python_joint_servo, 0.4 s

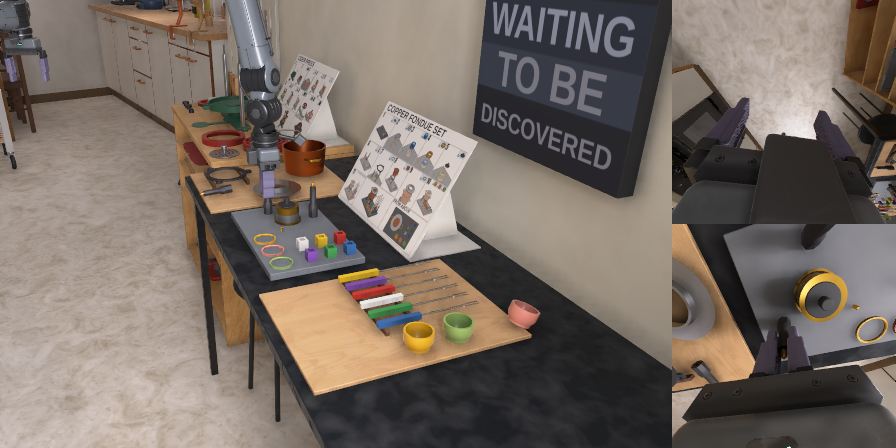R joints 19 76 -105 72 -4 5 -44, 90 -631 80, 0 0 -100, -68 -73 0, 15. L joints -38 -7 14 134 35 -96 -20, 181 349 261, 0 0 -100, 50 -87 0, 94. Torso joints 648. Base. Camera -1086 -1457 633, 80 43 -41, 47 -88 1
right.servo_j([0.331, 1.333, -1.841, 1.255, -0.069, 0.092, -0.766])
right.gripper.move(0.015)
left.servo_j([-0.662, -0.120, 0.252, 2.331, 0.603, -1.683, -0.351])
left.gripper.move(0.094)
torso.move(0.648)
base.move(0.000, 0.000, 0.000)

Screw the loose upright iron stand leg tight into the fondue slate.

right.servo_j([0.206, 1.338, -1.673, 1.253, -0.107, 0.090, 0.086])
right.gripper.move(0.008)
